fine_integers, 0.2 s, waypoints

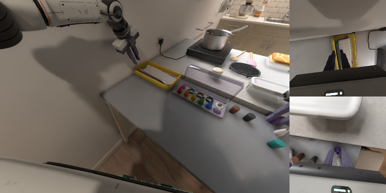R 467 -544 17, 1 0 -100, -50 -87 0, 27. L 678 159 141, 39 -19 -90, 77 -46 43, 20. Base. Head 10 48. Camera 148 14 425, 66 12 -74, 17 -98 0
46684,-54388,1668,30338,-8137,95,2737,67849,15852,14111,23827,13661,3536,2021,0,0,0,1753,8379

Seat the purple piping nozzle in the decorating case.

46665,-54399,1705,30264,-8248,59,2437,67858,15852,14060,23690,13597,3570,2021,0,-3,-1,1751,8373
